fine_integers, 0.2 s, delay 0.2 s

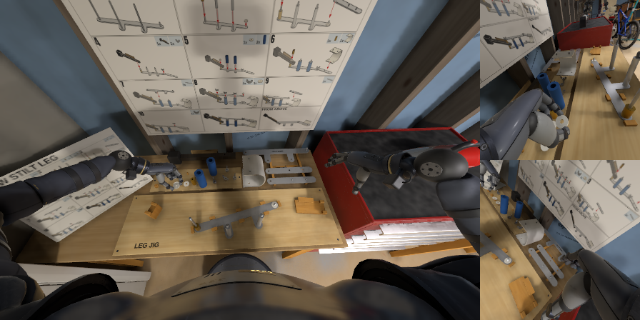R 385 -359 249, -1 9 -100, 91 42 3, 96, tips 15 -12 123, 21 106 124, 4 106 125, -13 107 122, -28 104 102. L 458 259 100, -32 -26 -91, -57 82 -3, 13, tips 15 -27 124, 15 -65 125, 6 -45 65, -10 -41 58, -22 -41 53. Base. Camera 124 -3 720, 59 -3 -80, -4 -100 0
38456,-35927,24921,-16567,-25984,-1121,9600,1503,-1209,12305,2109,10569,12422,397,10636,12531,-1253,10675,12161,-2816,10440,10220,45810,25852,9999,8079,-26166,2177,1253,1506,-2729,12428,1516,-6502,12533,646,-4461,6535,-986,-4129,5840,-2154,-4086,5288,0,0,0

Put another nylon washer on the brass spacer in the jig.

38450,-35917,24936,-16570,-25989,-1123,9600,1492,-1200,12307,2112,10562,12425,393,10631,12533,-1256,10666,12164,-2816,10434,10224,39029,20138,13880,5689,-26634,1646,0,1606,-3829,12128,1716,-5402,12233,648,-4484,6268,-983,-4272,5559,-2125,-4127,5173,0,0,-1
